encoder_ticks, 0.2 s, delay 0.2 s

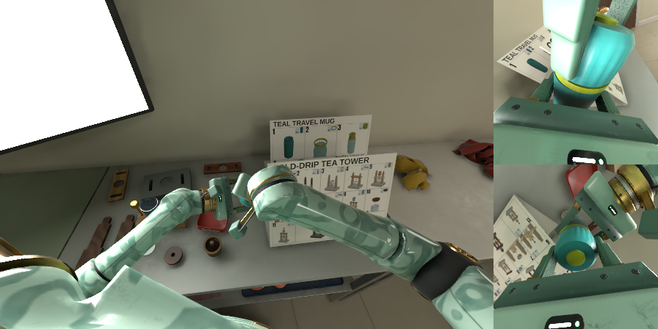R joints 59 2 -77 110 65 -111 128, 387 124 258, 47 35 -81, -9 93 35, 68. L joints -7 27 -11 118 81 -41 106, 429 139 201, 66 -71 -25, -68 -44 -59, 67. Torso joints 429. Base. Head 22 46. Camera 113 30 667, 65 26 -72, 37 -93 0
2720,2071,1174,3301,2785,780,3507,68,1964,2355,1928,3390,2972,1584,3252,67,429,0,0,2048,2295,2569

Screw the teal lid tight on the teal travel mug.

2720,2072,1174,3301,2786,780,3507,81,1964,2353,1928,3390,2965,1584,3255,56,429,0,0,2048,2294,2569
